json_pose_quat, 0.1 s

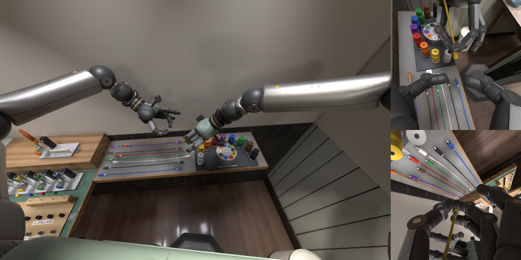R 506 64 1055, -2 67 -75, -91 29 29, 0, tips 0 -12 146, 23 41 147, 0 2 143, -23 -3 136. L 523 149 1098, -19 -75 -64, -98 14 13, 23, tips 0 21 129, 23 -102 129, 0 -19 131, -23 -103 129. Base. Camera 137 6 1513, 69 6 -72, 8 -100 0
{"right": {"position": [0.506, 0.064, 1.055], "rotation": [0.184, -0.511, 0.782, 0.305], "gripper": 0.000, "thumb": [0.000, -0.012, 0.146], "index": [0.023, 0.041, 0.147], "middle": [0.000, 0.002, 0.143], "ring": [-0.023, -0.003, 0.136]}, "left": {"position": [0.523, 0.149, 1.098], "rotation": [0.358, 0.612, -0.666, 0.233], "gripper": 0.023, "thumb": [0.000, 0.021, 0.129], "index": [0.023, -0.102, 0.129], "middle": [0.000, -0.019, 0.131], "ring": [-0.023, -0.103, 0.129]}, "base": [0.000, 0.000, 0.000]}

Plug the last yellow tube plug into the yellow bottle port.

{"right": {"position": [0.506, 0.067, 1.059], "rotation": [0.180, -0.522, 0.783, 0.287], "thumb": [0.000, -0.010, 0.145], "middle": [0.000, -0.004, 0.140], "ring": [-0.023, -0.008, 0.136]}, "left": {"position": [0.521, 0.126, 1.085], "rotation": [0.371, 0.640, -0.633, 0.228]}}
